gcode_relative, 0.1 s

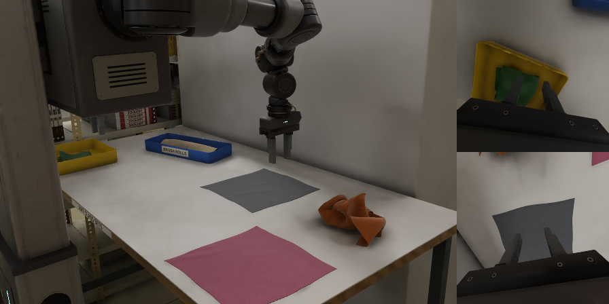R 566 -7 123, 0 0 -100, -100 1 0, 47. L 329 740 113, 0 0 -100, 15 -99 0, 40. Base. Camera -288 -893 514, 58 76 -29, 79 -61 -4

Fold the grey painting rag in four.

T2 G91 G1 X5.3 Y-3.9 Z2.1 A0.0 B-0.1 C0.8 S39.6
